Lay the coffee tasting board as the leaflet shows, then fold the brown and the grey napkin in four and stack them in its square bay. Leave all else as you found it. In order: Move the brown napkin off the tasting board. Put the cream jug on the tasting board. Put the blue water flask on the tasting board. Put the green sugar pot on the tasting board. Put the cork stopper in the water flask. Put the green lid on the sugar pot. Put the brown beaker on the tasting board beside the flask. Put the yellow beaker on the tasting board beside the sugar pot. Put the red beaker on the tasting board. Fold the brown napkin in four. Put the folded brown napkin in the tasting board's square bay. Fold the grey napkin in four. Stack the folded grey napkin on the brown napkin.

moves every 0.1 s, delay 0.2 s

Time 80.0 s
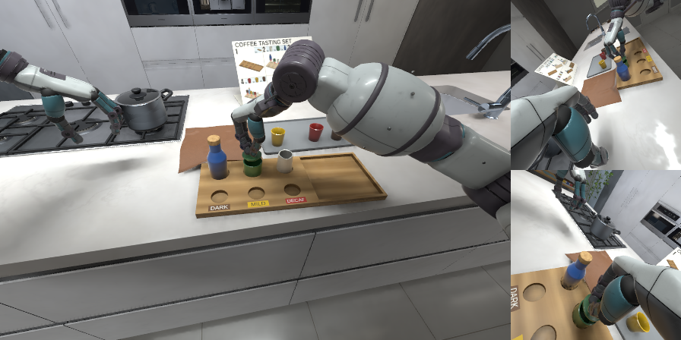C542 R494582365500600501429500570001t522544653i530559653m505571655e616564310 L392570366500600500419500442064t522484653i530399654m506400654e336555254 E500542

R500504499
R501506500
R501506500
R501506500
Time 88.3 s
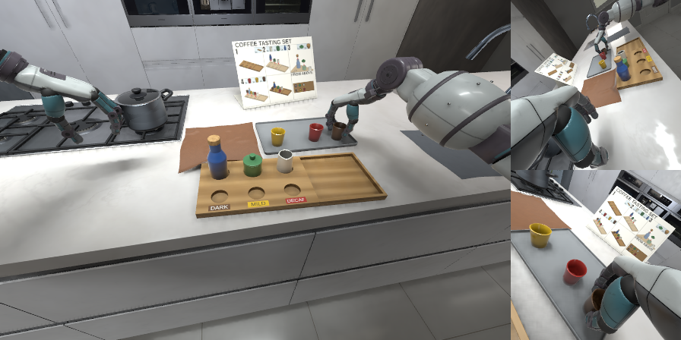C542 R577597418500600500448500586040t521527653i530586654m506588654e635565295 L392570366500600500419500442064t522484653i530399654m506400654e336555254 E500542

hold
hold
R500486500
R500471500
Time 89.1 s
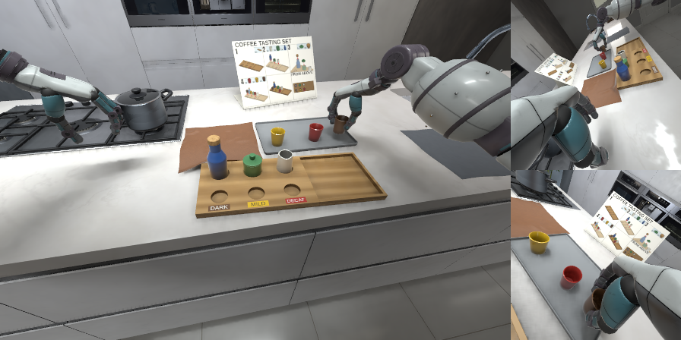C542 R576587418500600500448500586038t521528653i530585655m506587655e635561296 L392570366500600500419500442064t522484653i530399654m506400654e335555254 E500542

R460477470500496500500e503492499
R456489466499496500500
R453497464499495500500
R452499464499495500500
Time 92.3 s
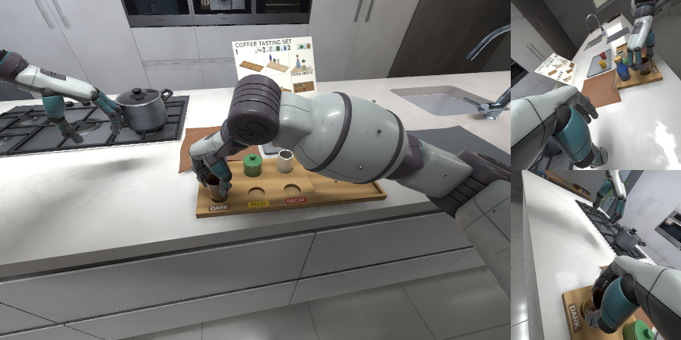C542 R473591338500600500422500563038t522528653i530585655m506587654e603570316 L392570366500600500419500442064t522484653i530399654m506400654e336555254 E500542

R501504500
R500502500
R500502500
R500502500
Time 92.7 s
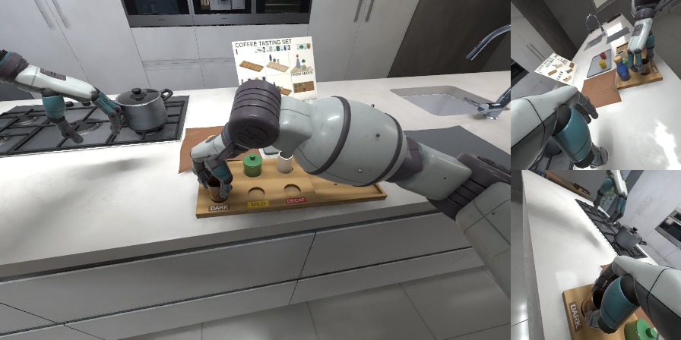C542 R473593338500600500422500563038t522528653i530585655m506587654e604572315 L392570366500600500419500442064t522484653i530399654m506400654e335555254 E500542

R500503500
R500503500
R500504500
R500505500
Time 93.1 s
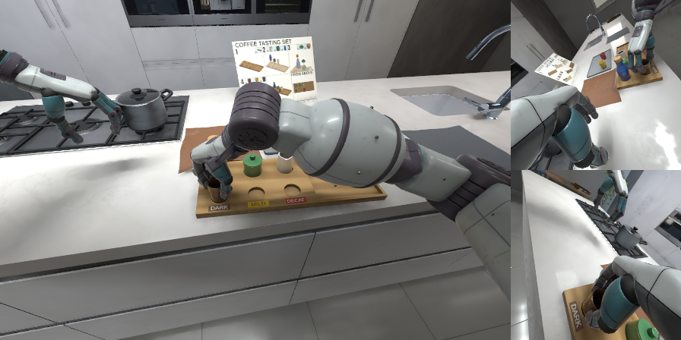C542 R473594338500600500422500563038t522528653i530585655m506587654e604572315 L392570366500600500419500442064t522484653i530399654m506400654e336555254 E500542

R500505500
R500505500
R500504500
hold
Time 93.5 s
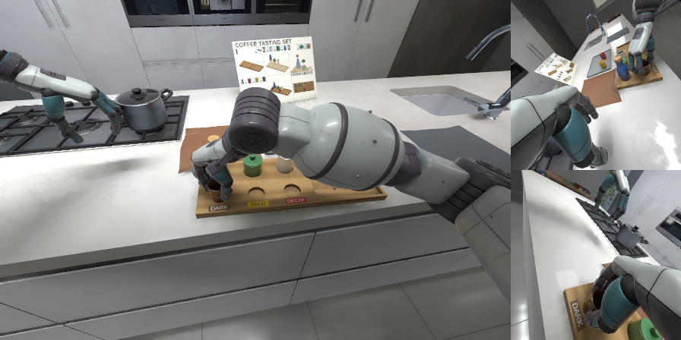C542 R473595338500600500422500563038t522528653i530585655m506587654e604573315 L392570366500600500419500442064t522484653i530399654m506400654e336555254 E500542

hold
R500500500
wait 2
R500501500
R500503500
R500504500
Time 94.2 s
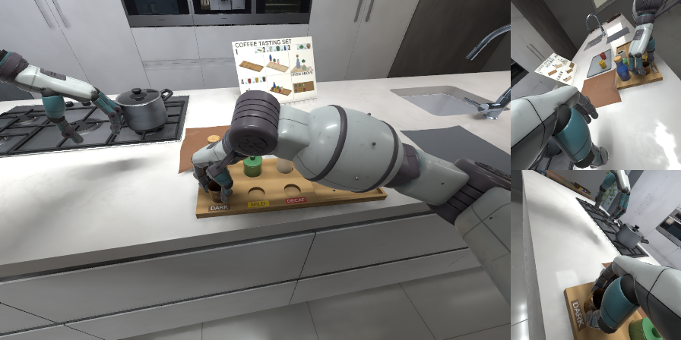C542 R473596338500600500422500563038t522528653i530585655m506587654e604574314 L392570366500600500419500442064t522484653i530399654m506400654e336555254 E500542

R500500500
hold
hold
R500500500
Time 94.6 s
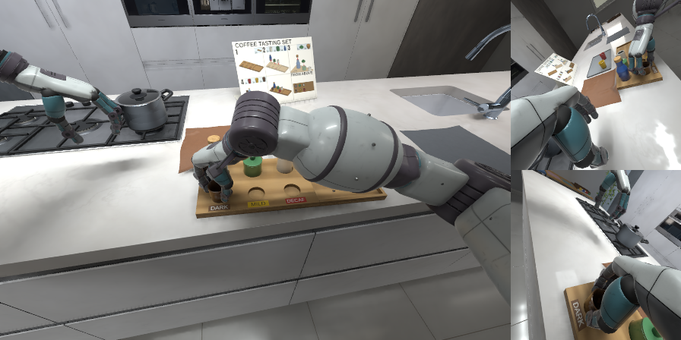C542 R473596338500600500422500563038t522528653i530585655m506587654e604574314 L392570366500600500419500442064t522484653i530399654m506400654e336555254 E500542

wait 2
Rt501514497i500491498m500495499
Rt500502500i500499500m500499500
Rt500499500i500501500m500501500
hold
Rt500500499i500501500m500501500
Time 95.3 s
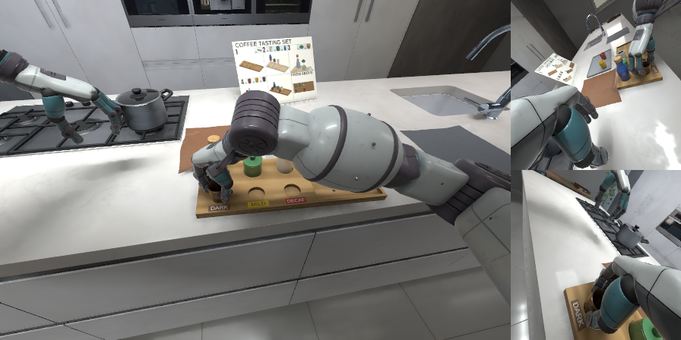C542 R473596338500600500422500563040t522526653i530586655m506588654e604574314 L392570366500600500419500442064t522484653i530399654m506400654e336555254 E500542

Rt500500499i500501500m500501500
Rt500497500i500504500m500504500
Rt500493501i500510500m500508500
Rt500490501i500511500m500510500
Rt500493500m500507500
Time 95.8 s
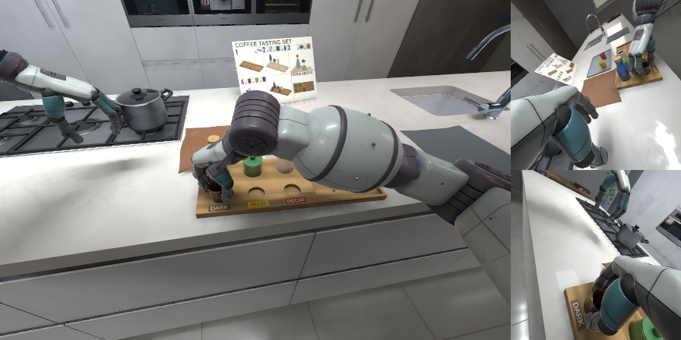C542 R473596338500600500422500563046t522524653i530589655m505591654e604574314 L392570366500600500419500442064t522484653i530399654m506400654e336555254 E500542

Rt500497500
hold
R500495500i499501500m500501500
R500484500
R500469500
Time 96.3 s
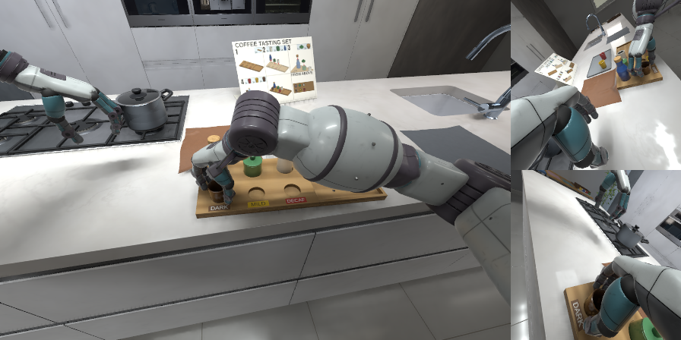C542 R473596338500600500422500563063t522516654i530599655m505599655e604574314 L392570366500600500419500442064t522484653i530399654m506400654e336555254 E500542

R500456500t500499500i500501500
R500447502
R502445505e495465511
R507449512
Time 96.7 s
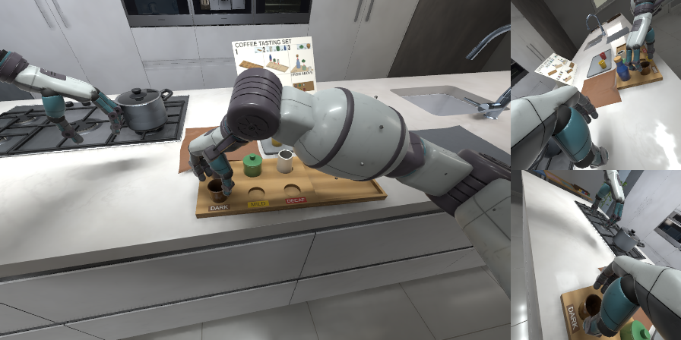C542 R473583338500600500422500563064t522516654i530600655m505600655e602566318 L392570366500600500419500442064t522484653i530399654m506400654e336555254 E500542

R516458524500502500500
R524473536500503500500
R529489544500504500500
R530501548500504500500
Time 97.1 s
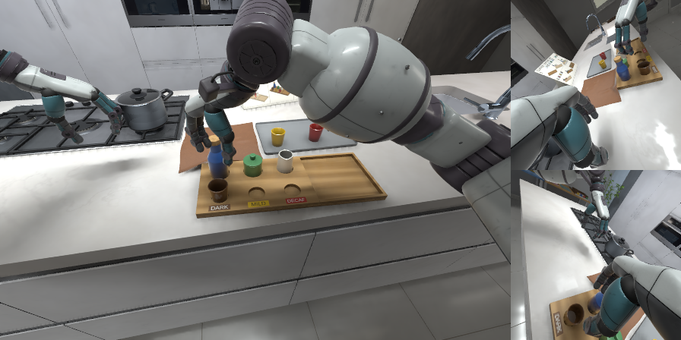C542 R477564345500600500423500564064t522515654i530600655m505600655e604555319 L392570366500600500419500442064t522484653i530399654m506400654e336555254 E500542

R531506548500504500500
R531507548501503500500e514500492
R531507547501503500500
R531507547501504500500
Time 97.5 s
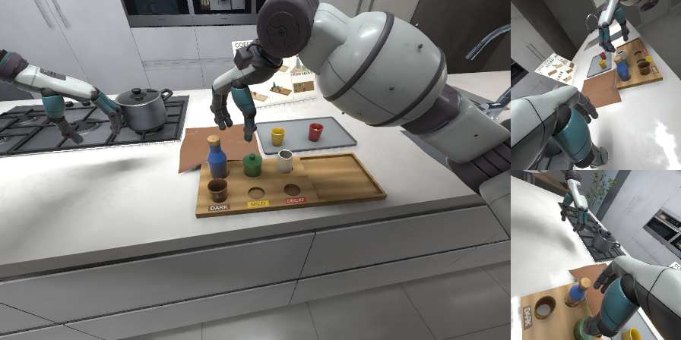C542 R488563362500600499426500567064t522515654i530600655m505600655e608556317 L392570366500600500419500442064t522484653i530399654m506400654e335555254 E500542

R531508547501504500500
R530508548501504500500
R530508548501504500500
R529511546501504500500e502499499
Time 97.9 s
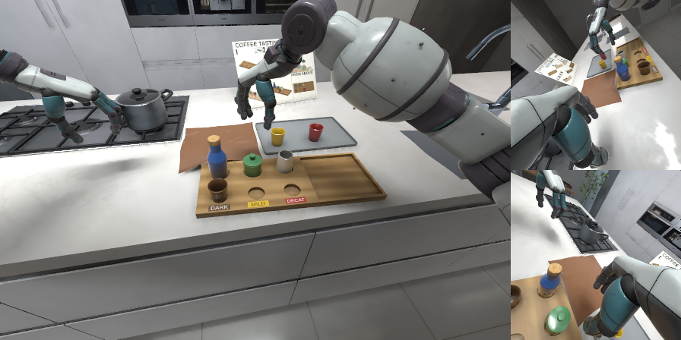C542 R502566384500600500430500571064t522515654i530600655m505600655e612557314 L392570366500600500419500442064t522484653i530399654m506400654e335555254 E500542

R527517542501504499500
R523524535501503499500
R516531525
R509533515
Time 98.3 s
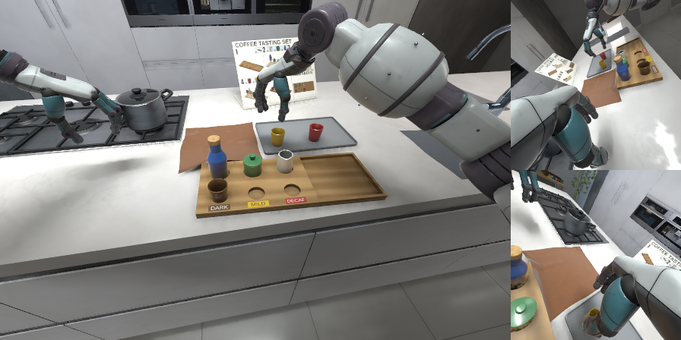C542 R512570400500600499433500575064t522515654i530600655m505600655e612557314 L392570366500600500419500442064t522484653i530399654m506400654e336555254 E500542

R504531507
R502523503
R501513500
hold
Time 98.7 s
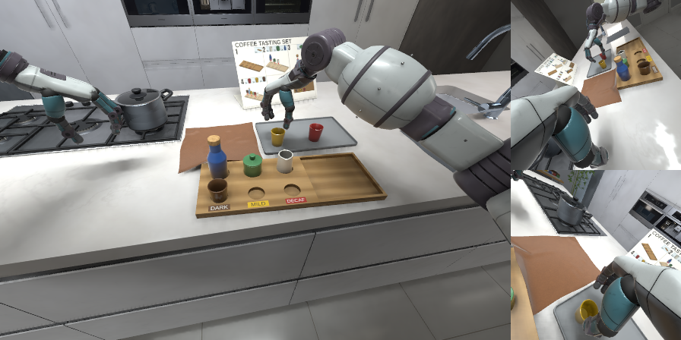C542 R517584408500600500434500575064t522515654i530600655m505600655e612564313 L392570366500600500419500442064t522484653i530399654m506400654e336555254 E500542

hold
hold
R500511500
R500522500
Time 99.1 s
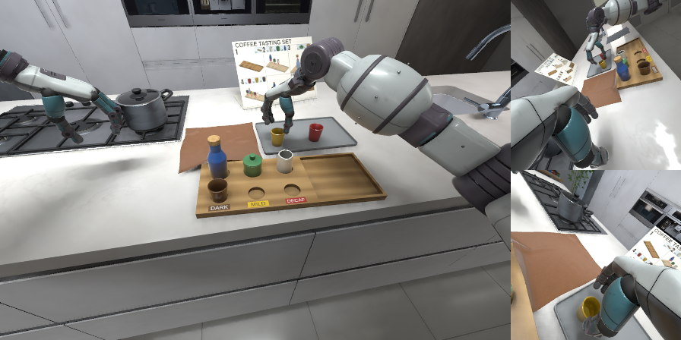C542 R517586408500600500434500575064t522515654i530600655m505600655e613565313 L392570366500600500419500442064t522484653i530399654m506400654e336555254 E500542

R500528500e503511495
R500524501
R500514500
R500506499
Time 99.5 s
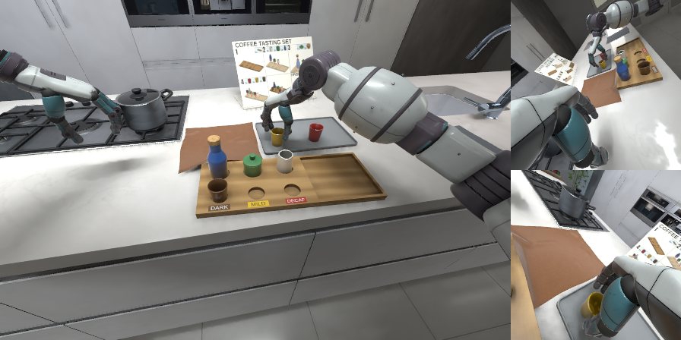C542 R517594408500600500434500575064t522515654i530600655m505600655e613568311 L392570366500600500419500442064t522484653i530399654m506400654e335555254 E500542

hold
R500500500t500502500i500498500m500498500
Rt500505500i500495500m500495500
hold
Rt500505500i500495500m500495500
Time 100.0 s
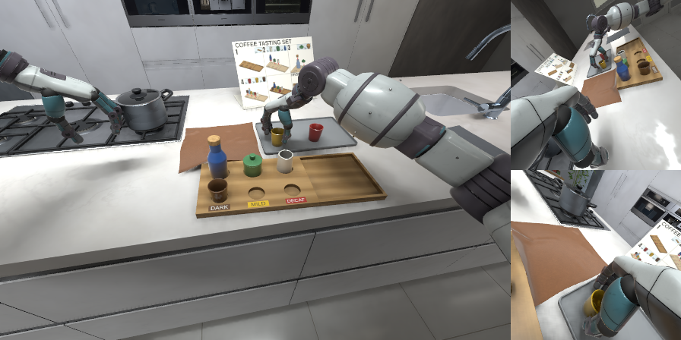C542 R517597408500600500434500575064t522516654i530600655m505600655e613569311 L392570366500600500419500442064t522484653i530399654m506400654e336555254 E500542

Rt500504500i500495500m500495500
Rt500504500i500495500m500495500
Rt499504500i500494500m500495500
Rt499505500i500494500m500495500
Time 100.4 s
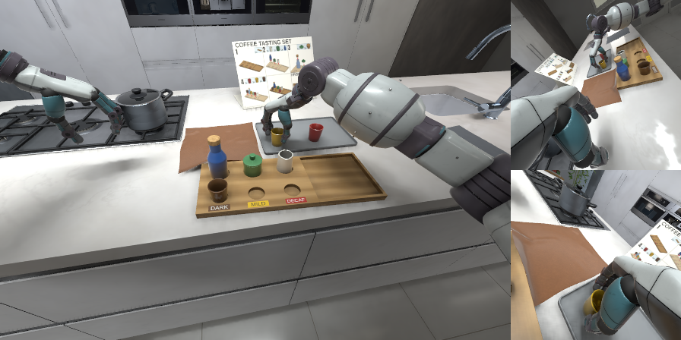C542 R517597408500600500434500575052t522521654i530594655m505593655e613569311 L392570366500600500419500442064t522484653i530399654m506400654e336555254 E500542

Rt500505500i500494500m500495500
Rt500500499i500494500m501500500
Rt500505499i500497499m500498499
Rt501515497i500493498m500496498
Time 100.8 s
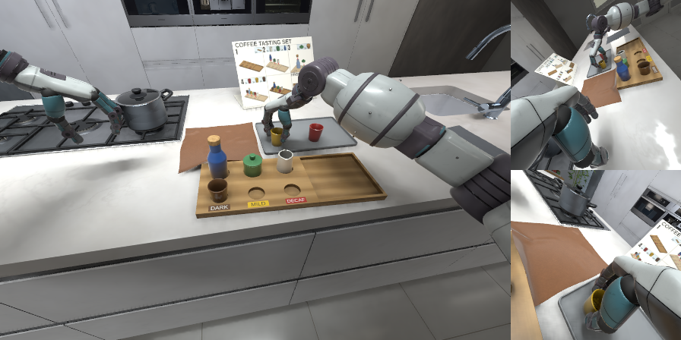C542 R517597408500600500434500575043t521524654i530587655m505589655e613569311 L392570366500600500419500442064t522484653i530399654m506400654e336555254 E500542

Rt502524495i500489497m500492498
Rt502525494i500487496m501491497
Ri500486496m501490497
Rt500516497i499490498m501492498
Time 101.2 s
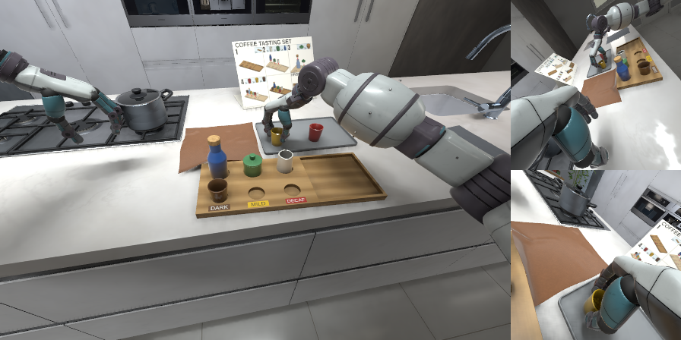C542 R517597408500600500434500575040t522527653i530585654m505589654e613569311 L392570366500600500419500442064t522484653i530399654m506400654e336555254 E500542

Rt500517497
Rt500516497i499491498
hold
R500498500
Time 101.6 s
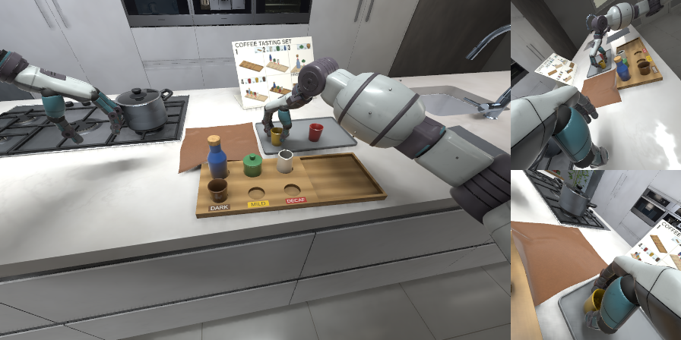C542 R517597408500600500434500575039t522527653i530584654m506589655e613569311 L392570366500600500419500442064t522484653i530399654m506400654e336555254 E500542

R500487500
R500473500
R499457497t500518497i499490498
R497450491t500516497i499491498e500476506
R493451478500499500500t501519496i499489497m501491497e505477502
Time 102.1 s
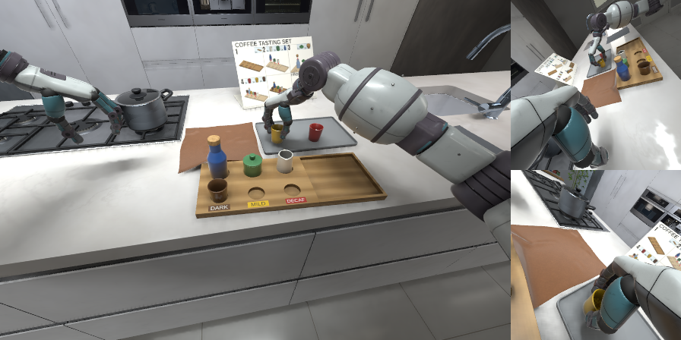C542 R517590408500600500434500575039t522527653i530584654m506589655e613565312 L392570366500600500419500442064t522484653i530399654m506400654e335555254 E500542

R490460465500497500500t501521495i500488497e509483498
R487476454500496500500t501524494i500486496m501490497e513494493
R485488447499496500500m500490497e514499491
R483498444499496500500e514503490
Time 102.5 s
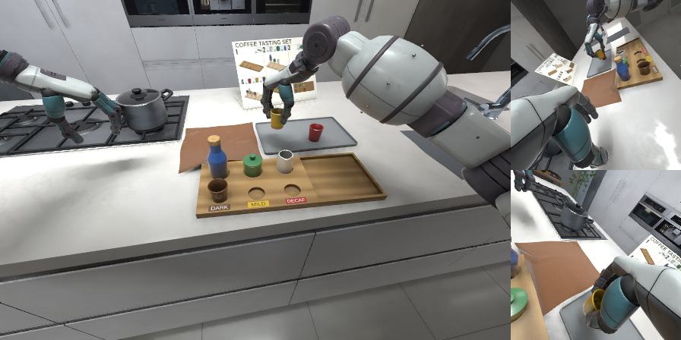C542 R514572397500600501433499574039t522527653i530584654m506589654e616558312 L392570366500600500419500442064t522484653i530399654m506400654e336555254 E500542

R484500444499496500500e512503491
R483501443499495500500e510504492
R483500443498495500500e508503494
R483502444498495500500e506503495
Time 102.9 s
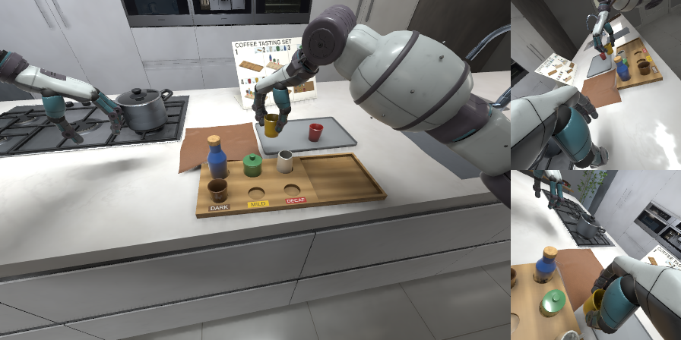C542 R508570375500600501429499570038t522527653i530583654m505589654e621560308 L392570366500600500419500442064t522484653i530399654m506400654e335555254 E500542

R484506445498496500500e504505496
R486514452499496501500e505509494
R488524460499496500500
R492532472
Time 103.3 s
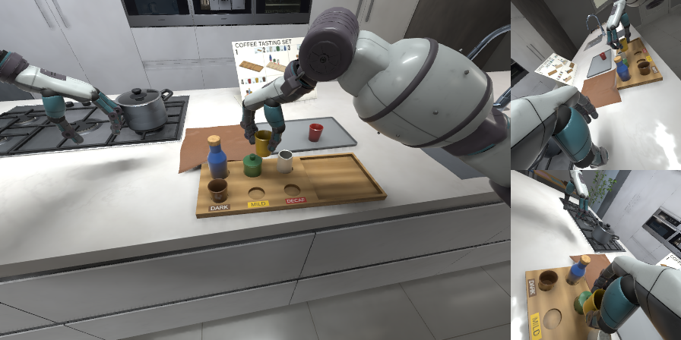C542 R502571355500600501425499566038t522527653i530583654m505589654e623561306 L392570366500600500419500442064t522484653i530399654m506400654e336555254 E500542

R495536483
R498534492
R499528496
R499516499
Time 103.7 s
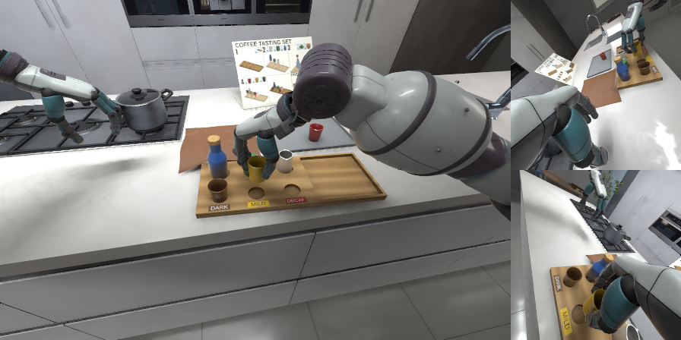C542 R498584342500600501423500563038t522527653i530583654m505589654e625569303 L392570366500600500419500442064t522484653i530399654m506400654e336555254 E500542

R500506500
hold
R500500500
hold
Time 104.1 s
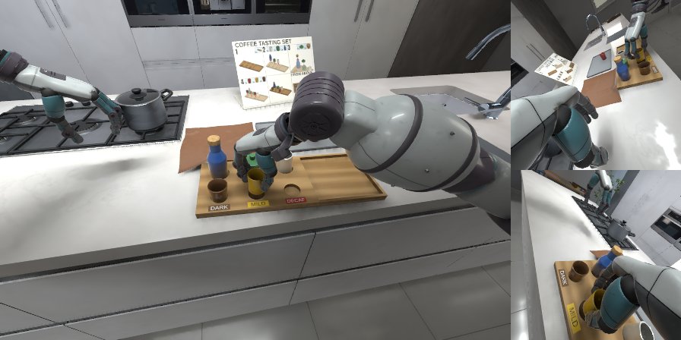C542 R498590342500600500423500563038t522527653i530583654m505589654e626571301 L392570366500600500419500442064t522484653i530399654m506400654e336555254 E500542

R500502499
R500504498
R499506498
R499505499
R500504499
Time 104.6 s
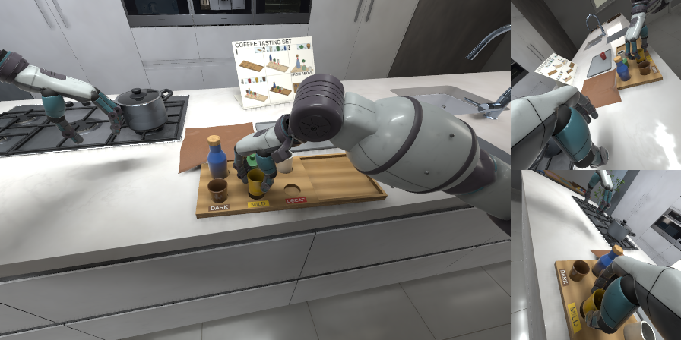C542 R498591341500600500423500563038t522527653i530583654m505589654e626572301 L392570366500600500419500442064t522484653i530399654m506400654e336555254 E500542

R500502500
R500502500
R500502500
R500503500
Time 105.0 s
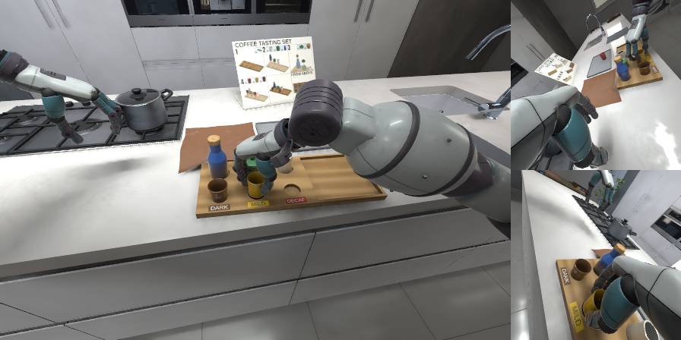C542 R498593341500600500423500563038t522527653i530583654m505589654e626573301 L392570366500600500419500442064t522484653i530399654m506400654e336555254 E500542

R500503500
R500504500
R500505500
R500505500
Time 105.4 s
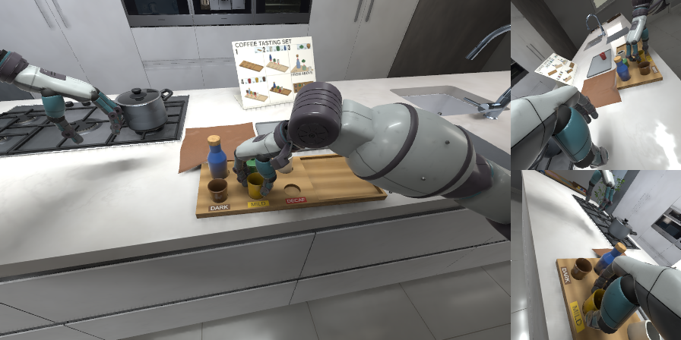C542 R498594341500600500423500563038t522527653i530583654m505589654e626574300 L392570366500600500419500442064t522484653i530399654m506400654e336555254 E500542

R500505500
R500504500
R500503500
hold
